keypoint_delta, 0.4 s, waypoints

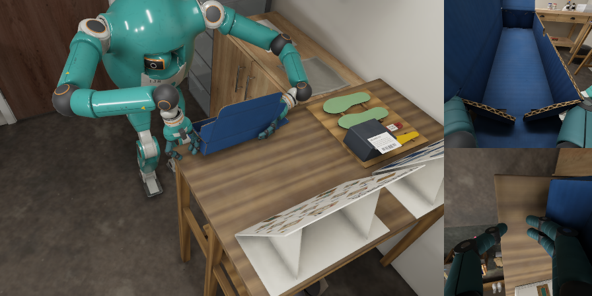R -62 816 705, 22 98 1, 82 -19 54, 30, tips 0 -26 145, 12 20 147, -12 22 147. L 164 835 867, -81 30 -51, -53 0 85, 112, tips 0 67 145, 12 -66 145, -12 -58 146. Base. Camera 1716, 5 74 67, 100 -7 0

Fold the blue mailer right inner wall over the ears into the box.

R501501500490501494506500503t500502500i500510501m500510501 L501500501509500485492500513t500494502i500507502m500507501 B500500500
